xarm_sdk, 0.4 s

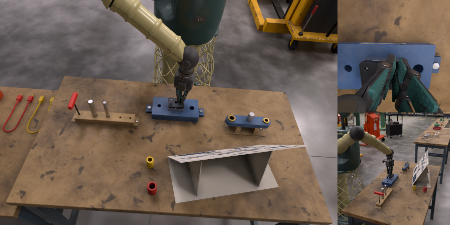R 606 -153 948, 0 -1 -100, 45 90 -1, 6. Camera 1292 -349 1744, -60 12 -79, 13 99 6
arm.set_servo_cartesian([606.4, -153.2, 948.2, -179.7, 0.1, 153.6])
arm.set_gripper_position(49)

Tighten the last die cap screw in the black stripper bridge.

arm.set_servo_cartesian([607.1, -152.3, 947.0, -180.0, 0.0, 107.1])
arm.set_gripper_position(2)
